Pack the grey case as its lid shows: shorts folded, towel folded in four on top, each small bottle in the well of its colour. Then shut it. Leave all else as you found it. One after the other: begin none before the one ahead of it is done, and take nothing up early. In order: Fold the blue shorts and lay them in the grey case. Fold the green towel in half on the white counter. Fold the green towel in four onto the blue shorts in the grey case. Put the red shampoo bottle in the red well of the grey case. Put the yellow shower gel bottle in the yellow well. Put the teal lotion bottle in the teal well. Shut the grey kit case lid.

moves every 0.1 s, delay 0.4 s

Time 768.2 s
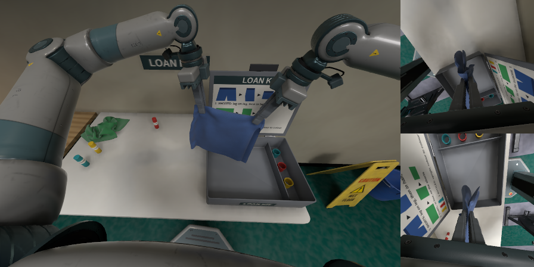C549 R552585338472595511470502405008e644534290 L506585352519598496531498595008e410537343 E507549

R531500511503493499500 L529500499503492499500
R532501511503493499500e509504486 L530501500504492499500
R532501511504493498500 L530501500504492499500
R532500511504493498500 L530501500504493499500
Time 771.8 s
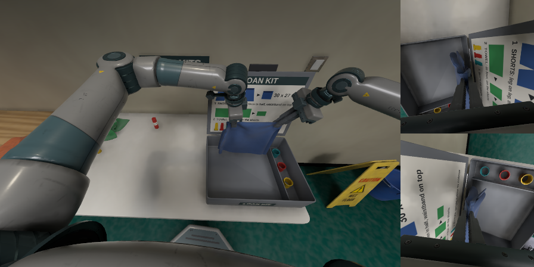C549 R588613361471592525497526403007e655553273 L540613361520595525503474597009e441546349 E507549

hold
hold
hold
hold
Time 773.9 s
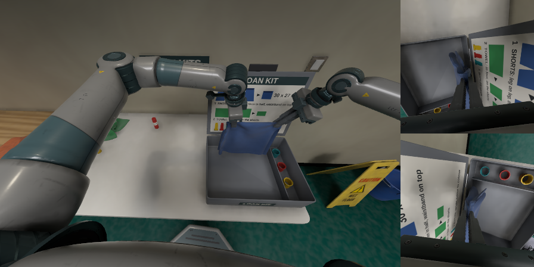C549 R588613361471592526497526404007e655553273 L539614362521595525503474596009e440546349 E507549

R500513487 L499514487500500500500
R499513484499500500500 L498513483499500500500
R498513481 L497513480498500500500
R498513480498500500500 L498513480
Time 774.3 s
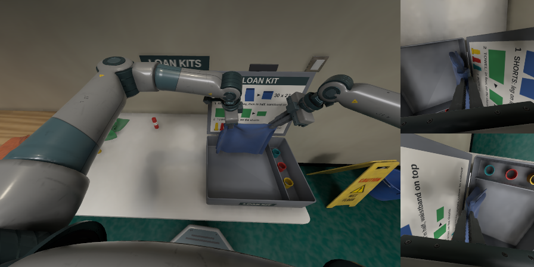C549 R586620363472592529498529404007e655556274 L537620364521594528503470596009e439551349 E507549

R499513479 L498513480498500500500
R499514479498500500500 L498514480
R499516478498500500500 L498516479498500500500
R499517478498500500500 L498518478498500500500
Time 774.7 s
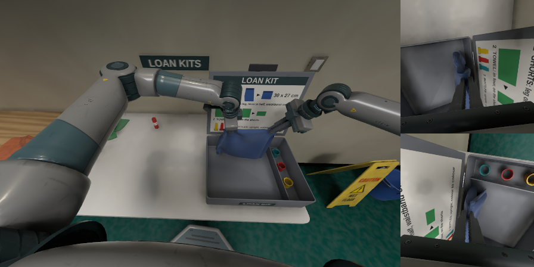C549 R586624359472592528497529404007e656558272 L537624359521594528503471596009e439553349 E507549

R499518478497500500500 L498519478497500500500
R499519477497500500500 L498519477497500500500e505512499
R498518477497500500500 L498519477497500500500
R499519477497500500500e503503492 L498518477497500500500
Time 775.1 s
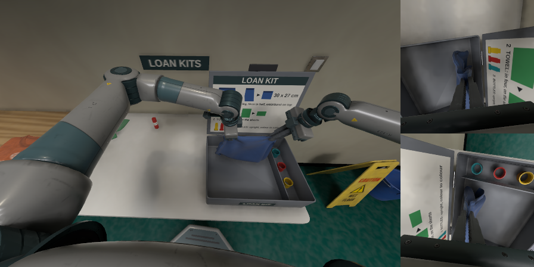C549 R586630351471592526497526404007e658560267 L537630352521594525503474596009e440558349 E507549

R499519477497500500500 L498519477497500500500
R499519477497500499500 L498519477497500500500
R499519478497500499500 L498520477497500500500
R499519478496500500500 L498520477496500500500
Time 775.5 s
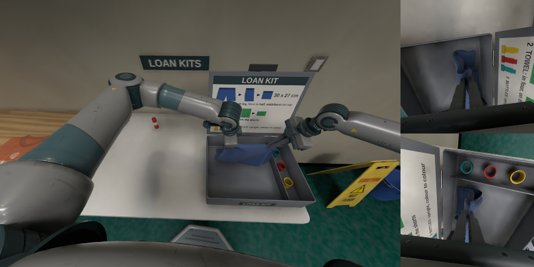C549 R586637344471593523497523403007e659562263 L537637345521595522503477597009e441562348 E507549

R499520477496500500500 L498521477496500500500
R499521477496500500500 L498521477496500500500
R499521477496500500500 L498521477496500500500
R499521477496500500500 L498520478496500500500
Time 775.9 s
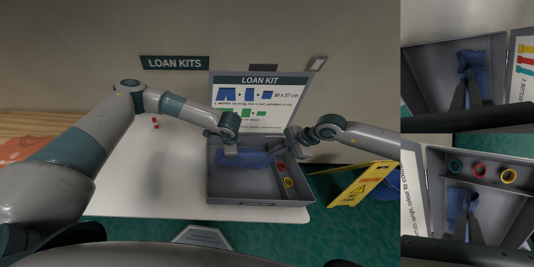C549 R585644337471594520497520402007e660564261 L537644337521596518503481598009e442568348 E507549

R498520477496500500500 L498520478496500500500
R498520477496500499500 L498520478496500501500
R499518479496500499500 L498519478496500501500
R499517480496500500500 L499517480496500500500
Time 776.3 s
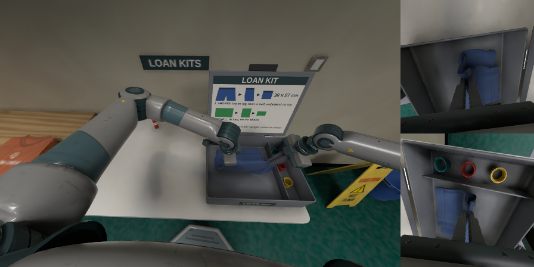C549 R585652329471594515497515401007e660566258 L536652330521597514503485599009e443575347 E507549

R500515482496500500500 L499516482496500500500e502514496
R499515482496500500500 L498516482496500500500e502513496
R499515483496500500500 L498515482496500500500e502512496
R499515483496500500500 L498515482496500500500e501513496
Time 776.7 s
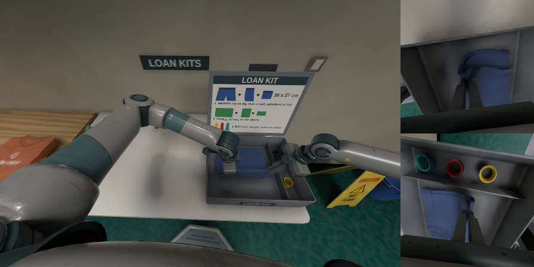C549 R585659322471595511497510401007e661568256 L536659322520598509503490599008e444581345 E507549

R499514484496500500500 L499514484496500500500e501513496
R499513485497500499500 L499513486e501512496
R499512486497500499500 L498513486497500500500e501511496
R499511487 L498512487
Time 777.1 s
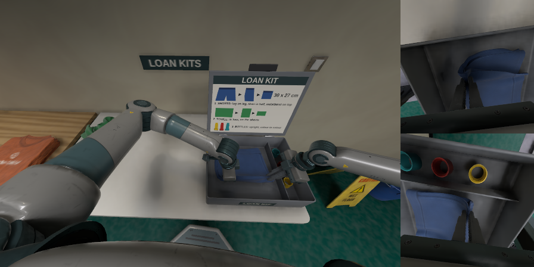C549 R585664316470595506497505400007e661570255 L536665316520598504503495600008e444585344 E507549

R499508490498500500500 L498508491
L499503495499500500500
hold
hold
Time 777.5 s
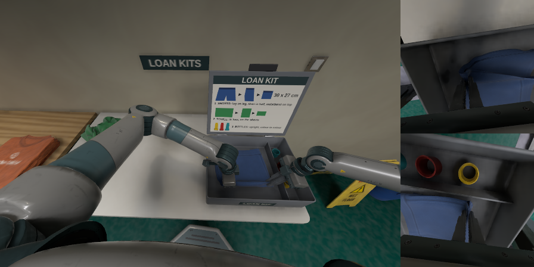C549 R584669311471596503497502400007e660572255 L536669312520598501503499600009e445589342 E507549

hold
R499500497499500500504 L499500497500499500509
R499500496499500500508 L499501496500499500510
R499501495 L499501495500500500507
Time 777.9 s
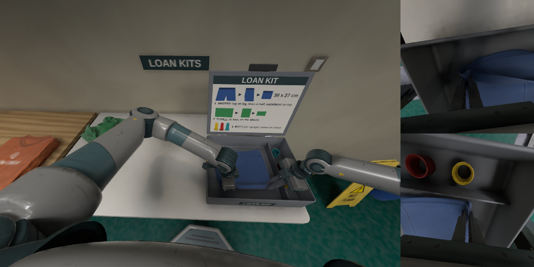C549 R584671310471596502497501400008e660572255 L536671310520598500503500600009e445590342 E507549

R499500496500500500507 L499501495500500500514
R499501495 L498500495
R499500495 L499500495
R499500493 L499500493
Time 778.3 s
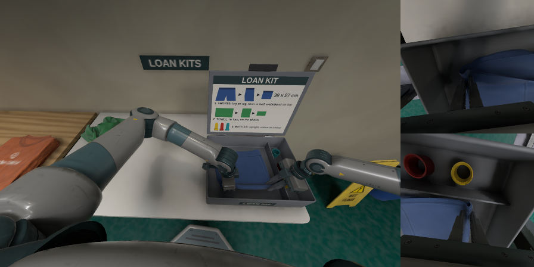C549 R585671309470596501497500400016e660572254 L536671310520598500503500600009e445591342 E507549

R499500490 L499500490
R499500488 L499500488
R498500487 L499499487
R498499487 L499500487
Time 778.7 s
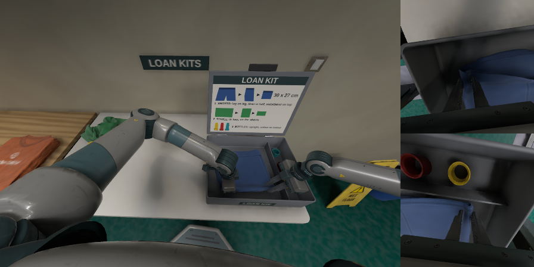C549 R585672308470595501497500400023e661572254 L536672309520598500503500600023e445591342 E507549

R499497489 L498498488
R499486494e503491496 L498486493
R499473500 L499473499
R499462504 L500462504
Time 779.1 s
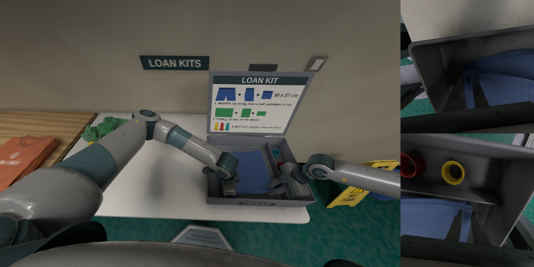C549 R584672304470595501497500400023e661572251 L536672305520598500503500600023e447593341 E507549

R499458506500499500505 L499459507500500500505
R499457508 L499457508e499469510
R499457510500500500504 L499457510500500500509e499466510
R499456511 L500456511
